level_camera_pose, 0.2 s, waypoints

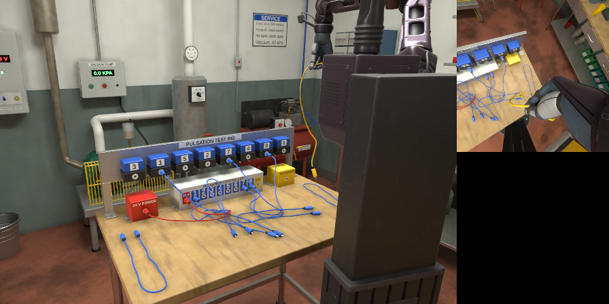R 297 41 1199, -37 82 -43, 47 57 67, 0, tips 12 35 105, 18 41 105, 4 38 105, -11 38 102, -22 40 92. Base. Camera 1414, 0 28 96, 100 0 0
R574510550463582457547557567000t500500500i500500500m500500500r500500500l500500500 B500500500

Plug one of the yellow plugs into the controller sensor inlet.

R574510550463582457547557567001t501509497i499496499m500498499r500499500l499501500 B498500493
